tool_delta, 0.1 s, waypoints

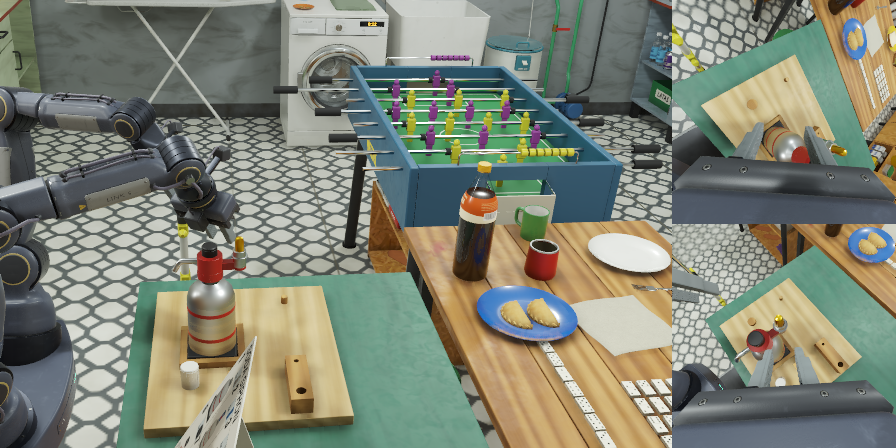R -187 698 1302, 22 85 48, 91 0 -42, 30. L -270 731 1491, 50 87 7, 79 -42 -45, 58. Base. Camera 1041, 2 46 89, 100 -5 0

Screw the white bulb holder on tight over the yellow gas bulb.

R427504433493498511500 L500500499500500399500 B500500500
